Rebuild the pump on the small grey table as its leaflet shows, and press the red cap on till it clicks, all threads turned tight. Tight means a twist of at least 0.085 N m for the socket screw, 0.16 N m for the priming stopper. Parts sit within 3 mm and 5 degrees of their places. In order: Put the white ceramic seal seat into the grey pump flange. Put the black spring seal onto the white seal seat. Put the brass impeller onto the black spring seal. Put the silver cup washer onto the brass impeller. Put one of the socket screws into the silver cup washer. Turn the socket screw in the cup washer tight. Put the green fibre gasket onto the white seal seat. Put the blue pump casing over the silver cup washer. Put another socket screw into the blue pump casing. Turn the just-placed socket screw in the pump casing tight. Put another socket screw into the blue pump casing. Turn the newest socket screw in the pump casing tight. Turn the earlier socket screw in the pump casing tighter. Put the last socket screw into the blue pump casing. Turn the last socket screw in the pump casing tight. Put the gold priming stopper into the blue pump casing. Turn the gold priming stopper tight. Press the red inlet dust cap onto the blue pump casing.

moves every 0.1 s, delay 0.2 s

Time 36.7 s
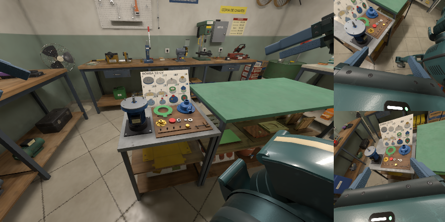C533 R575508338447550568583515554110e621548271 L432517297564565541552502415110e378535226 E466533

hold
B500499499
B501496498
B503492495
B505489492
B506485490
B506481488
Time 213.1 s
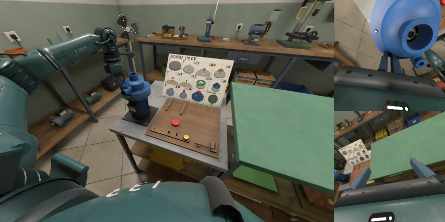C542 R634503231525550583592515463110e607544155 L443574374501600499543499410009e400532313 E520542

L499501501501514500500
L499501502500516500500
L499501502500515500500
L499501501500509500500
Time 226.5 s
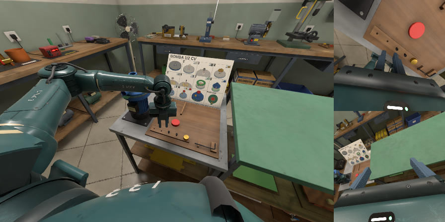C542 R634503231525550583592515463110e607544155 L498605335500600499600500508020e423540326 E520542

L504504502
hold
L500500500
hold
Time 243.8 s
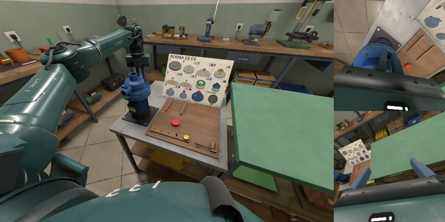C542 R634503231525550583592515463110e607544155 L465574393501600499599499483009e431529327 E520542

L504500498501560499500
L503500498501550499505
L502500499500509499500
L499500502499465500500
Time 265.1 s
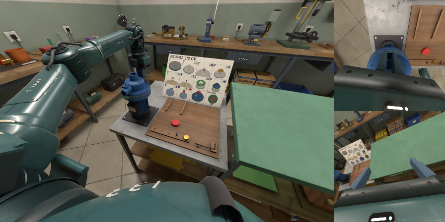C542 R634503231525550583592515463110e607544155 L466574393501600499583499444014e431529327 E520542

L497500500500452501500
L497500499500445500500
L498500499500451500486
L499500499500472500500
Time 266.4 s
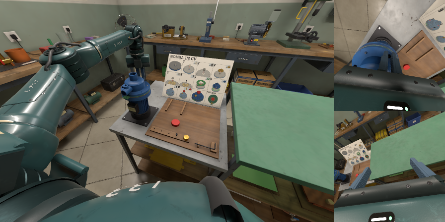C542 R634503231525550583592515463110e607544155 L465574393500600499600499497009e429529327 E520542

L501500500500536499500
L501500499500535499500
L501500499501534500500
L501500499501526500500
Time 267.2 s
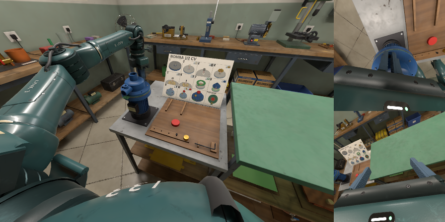C542 R634503231525550583592515463110e607544155 L466574392500600500560500420009e430529327 E520542

L501500499500511499500
L500500499500507499500
L500500500500502500500
hold
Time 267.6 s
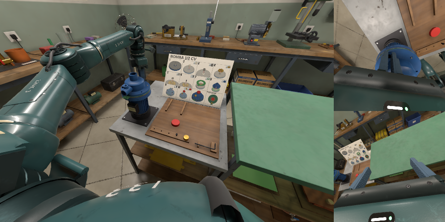C542 R634503231525550583592515463110e607544155 L466574392501600500546499411009e429530327 E520542

hold
L500500500500500500510
L500500500500500500505
hold
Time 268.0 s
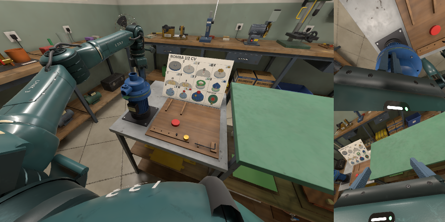C542 R634503231525550583592515463110e607544155 L466574392501600499546499411009e429530327 E520542

hold
L500500499500497500500
L499500500500481500500
L499500501500464500500
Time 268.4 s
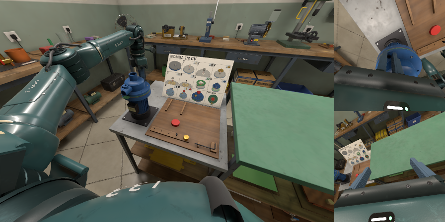C542 R634503231525550583592515463110e607544155 L466574392501600500546499411013e429530327 E520542

L499500501500457500500
L499500501500455500500
L498500501500455500500
L498500501500455500500e500496500
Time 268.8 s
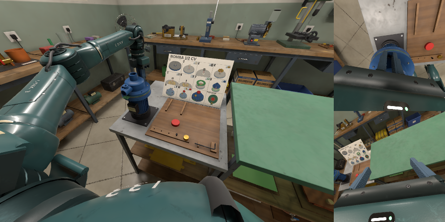C542 R634503231525550583592515463110e607544155 L466574392501600500585499447014e429530327 E520542

L498500500499455500500
L499500500499458500486
L499501500500475500500
L500500500500492500500
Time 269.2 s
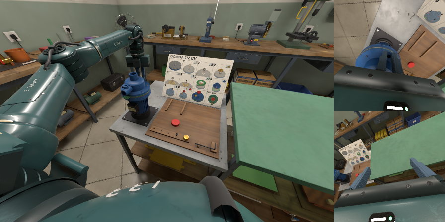C542 R634503231525550583592515463110e607544155 L465574393501600499599499512013e429529327 E520542

hold
hold
hold
L500500500500515500500
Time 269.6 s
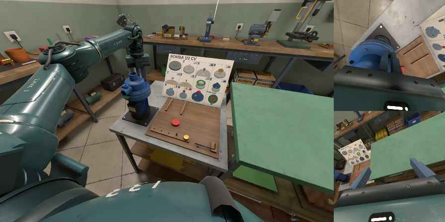C542 R635503231525550583592515463110e607544155 L465574393501600499596499526009e429529327 E520542

L501500500500531500500
L501500500500536500500
L501500500501536500500
L501500500501535500500
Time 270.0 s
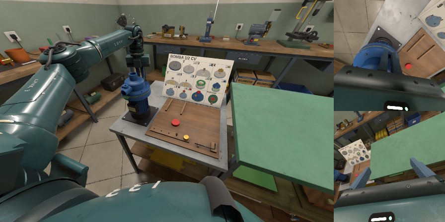C542 R634503231525550583592515463110e607544155 L465574393501600499600499490009e430529327 E520542

L501500499500535500500
L501500499500536500500
L500500500500497500500
hold
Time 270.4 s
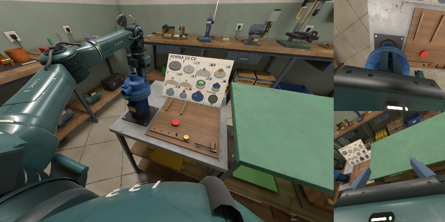C542 R634503231525550583592515463110e607544155 L466574392500600499580499441009e429529327 E520542

hold
hold
hold
L501500500500506500500
L501500500501512500500
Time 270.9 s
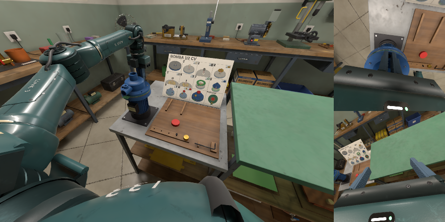C542 R634503231525550583592515463110e607544155 L466574392500600499589499454008e429529327 E520542

L501500500501515499500
L501500500500515499500
L501500500500509500500
hold
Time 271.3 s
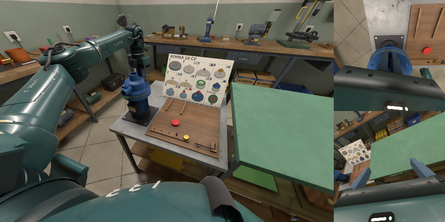C542 R634503231525550583592515463110e607544155 L466574392501600500578499437009e429529327 E520542

hold
L501500500500507500500
L501500500500513500500
L501500499500515500500
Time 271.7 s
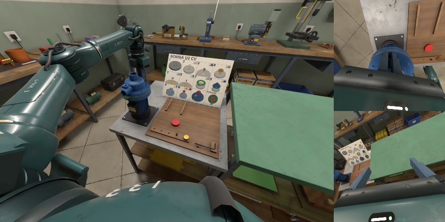C542 R634503231525550583592515463110e607544155 L466574392501600500574500432009e429529327 E520542

L500500499500514500500
L500500499500508500500
hold
hold
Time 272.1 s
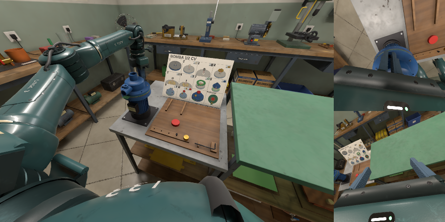C542 R634503231525550583592515463110e607544155 L466574392500600500560500420009e429529327 E520542

L501500500499506500500
L501500499499513500500
L501500499500515499500
L500500499500514499500
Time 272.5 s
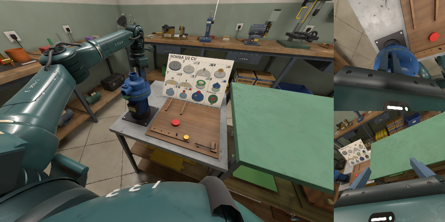C542 R634503231525550583592515463110e607544155 L466574392500600500555500416009e429529327 E520542

L500500500500508500500
hold
hold
L500500500500500500510
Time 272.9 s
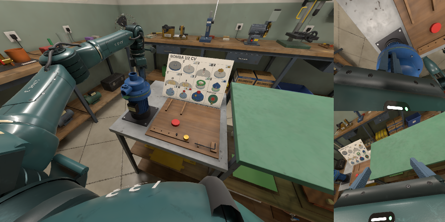C542 R634503231525550583592515463110e607544155 L466574392500600500541500409009e429529327 E520542

L500500500500500500505
hold
L500500499
L500500499500497500500
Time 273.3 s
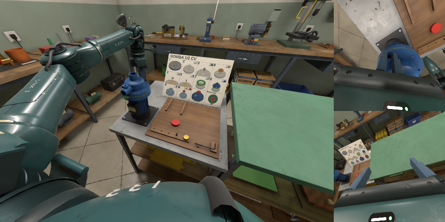C542 R634503231525550583592515463110e607544155 L466574392500600500541500409013e429529327 E520542

L499500500500481500500
L498500501500463500500
L498500501500455500500
L499500501500453500500
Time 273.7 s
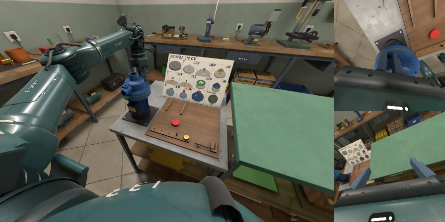C542 R634503231525550583592515463110e607544155 L466574392501600500565499424014e429529327 E520542

L499500501500454500500
L499500501500454500500
L498500500500454500500
L498500500500456500486
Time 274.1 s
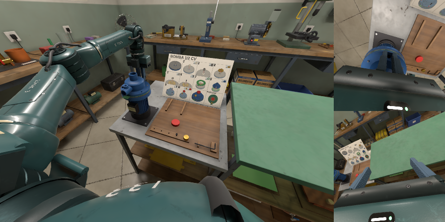C542 R634503231525550583592515463110e607544155 L465574393501600500597499476014e429529327 E520542

L499500500500473500500
hold
hold
hold
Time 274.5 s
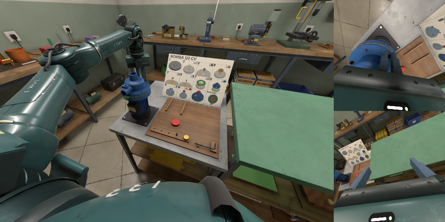C542 R634503231525550583592515463110e607544155 L465574393501600500597499526009e429529327 E520542

hold
L501500500500515500500
L501500500500530500500
L501500500500535500500
L501500500500536500500
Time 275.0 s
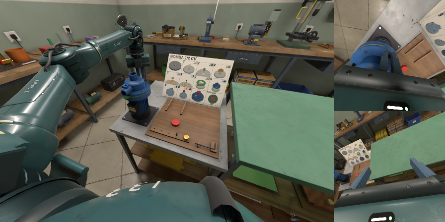C542 R634503231525550583592515463110e607544155 L465574393501600500600499504009e429530327 E520542

L502500500500536500500
L502500499500536500500
L501500499500536500500
L501500499500536499500
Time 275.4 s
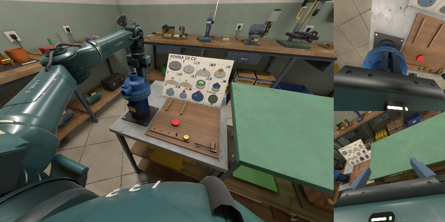C542 R634503231525550583592515463110e607544155 L466574393500600500588500452009e430530327 E520542

L501500499500536499500
L501500499500533500500
L501500499500521500500
L500500500500507500500
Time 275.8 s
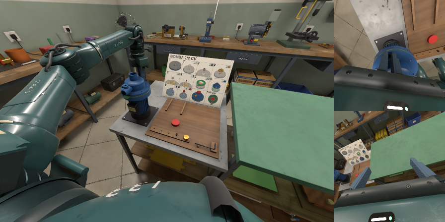C542 R634503231525550583592515463110e607544155 L466574392501600500556499417009e429530327 E520542

hold
L500500500
L500500500500500500510
L500500500500500500505
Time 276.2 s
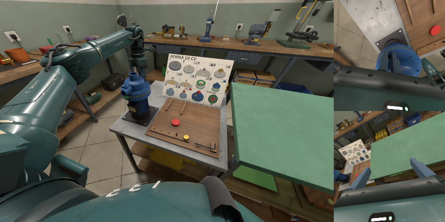C542 R634503231525550583592515463110e607544155 L466574392501600500545499411009e429530327 E520542

L500500499500497500500
L500500499500481500500e499496499
L498500501500464500500
L499500502500457500500
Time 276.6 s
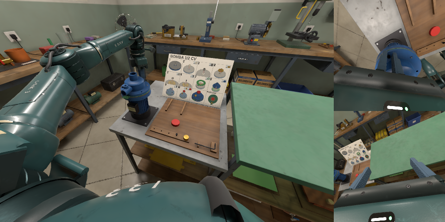C542 R634503231525550583592515463110e607544155 L466574392501600500556499417014e429529327 E520542

L499500501500455500500
L499500500500455500500
L498500500499455500500
L498500501499455500500
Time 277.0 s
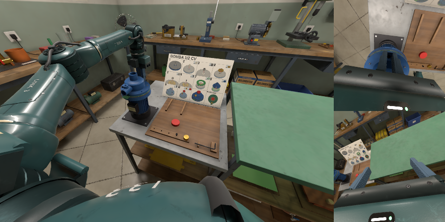C542 R634503231525550583592515463110e607544155 L466574393501600500595499470014e429529327 E520542

L499500500500459500486
L499500500500475500500
L500500500500491500500
L500500500
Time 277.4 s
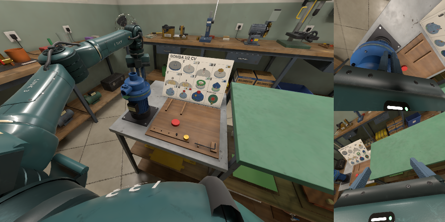C542 R634503231525550583592515463110e607544155 L465574393501600500597499525009e429529327 E520542

hold
hold
L501500500500515500500
L501500500500530500500
L501500500500536500500
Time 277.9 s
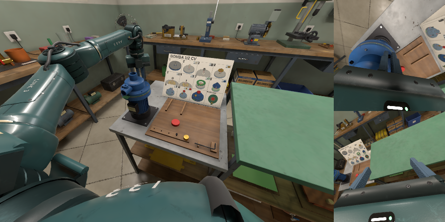C542 R634503231525550583592515463110e607544155 L465574393501600500597499523009e429529327 E520542

L501500500500536500500
L501500500501536500500
L501500500501536499500
L501500499500536500500
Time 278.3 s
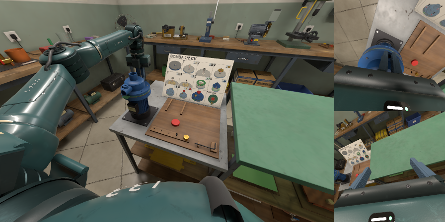C542 R634503231525550583592515463110e607544155 L465574393500600500596500471009e429529327 E520542

L501500499500534500500
L501500499500526500500
L501500500500517500500
L501500500500513500500
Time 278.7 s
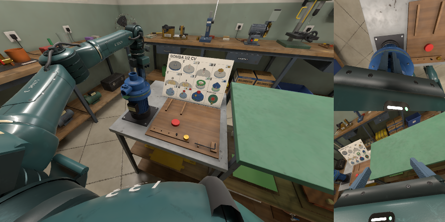C542 R634503231525550583592515463110e607544155 L466574392501600500569500427009e429529327 E520542

L501500500500512500500
L500500499500512500500
L500500499500511500500
hold
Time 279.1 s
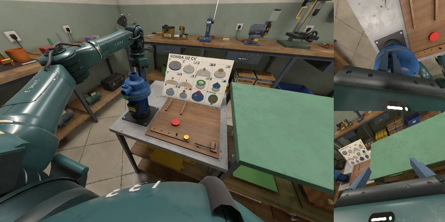C542 R634503231525550583592515463110e607544155 L466574392501600500554500416009e429529327 E520542

L500500500500502500500
hold
hold
L500500500500500500510
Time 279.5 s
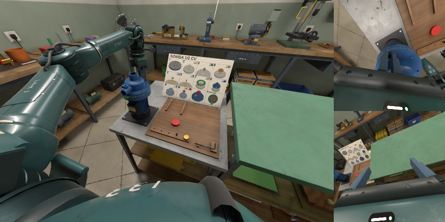C542 R634503231525550583592515463110e607544155 L466574392501600500545500411009e429529327 E520542

L500500500500500500505
hold
hold
L500500500500489500500
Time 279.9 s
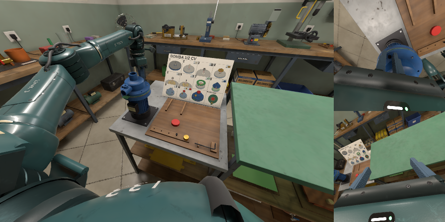C542 R634503231525550583592515463110e607544155 L466574392501600500545500411016e429529327 E520542

L499500500500471500500
L499500501500459500500
L498500501500456500500
L499500501499456500500
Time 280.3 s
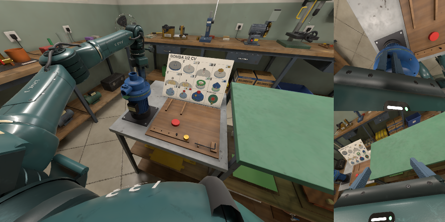C542 R634503231525550583592515463110e607544155 L466574392501600500569500427014e429529327 E520542

L498500501500455500500
L499500500500455500500
L498500500500456500500
L499500500500466500486
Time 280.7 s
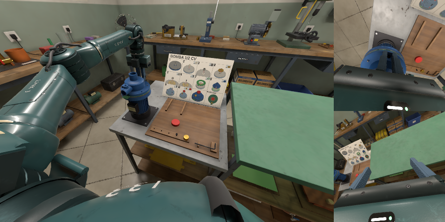C542 R634503231525550583592515463110e607544155 L465574393500600500599500487014e429530327 E520542

L499500500500483500500
hold
hold
hold
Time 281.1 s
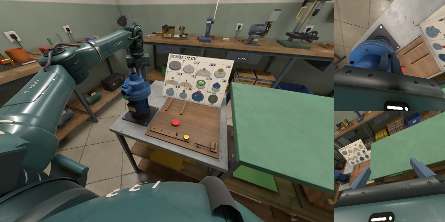C542 R634503231525550583592515463110e607544155 L465574393501600500596499526009e429530327 E520542

hold
L501500500500516500500e500496499
L501500500500531500500
L501500500500536500500
L501500500500535500500
